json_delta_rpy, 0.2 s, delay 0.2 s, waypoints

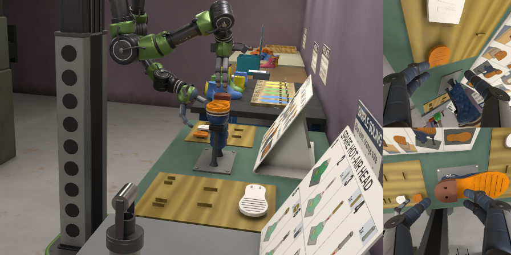R 475 -164 1034, 5 -2 -100, 0 -100 2, 62, tips 0 -40 145, 12 39 146, -12 39 146. L 364 30 839, 53 -37 -76, 84 11 53, 66, tips 0 42 146, 12 -41 147, -12 -41 147. Base. Camera 655 -1739 1305, -17 95 -27, 98 19 5

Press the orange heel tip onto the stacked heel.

{"right": {"position": {"x": -26.4, "y": -56.6, "z": 63.1}, "rotation": {"roll": 2.8, "pitch": -15.9, "yaw": -8.3}, "grip": 0.64, "thumb": {"thumb_x": 0.0, "thumb_y": -9.0, "thumb_z": 1.0}, "index": {"index_x": 0.0, "index_y": 9.0, "index_z": 1.0}, "middle": {"middle_x": 0.0, "middle_y": 10.0, "middle_z": 1.0}}, "left": {"position": {"x": 7.6, "y": -5.9, "z": -12.2}, "rotation": {"roll": 9.6, "pitch": 14.3, "yaw": 1.1}, "thumb": {"thumb_x": 0.0, "thumb_y": -0.1, "thumb_z": 0.0}, "index": {"index_x": 0.0, "index_y": -0.3, "index_z": 0.0}, "middle": {"middle_x": 0.0, "middle_y": 0.1, "middle_z": 0.0}}, "base": {"forward": -0.2, "left": -0.1, "turn_left": 0.0}}
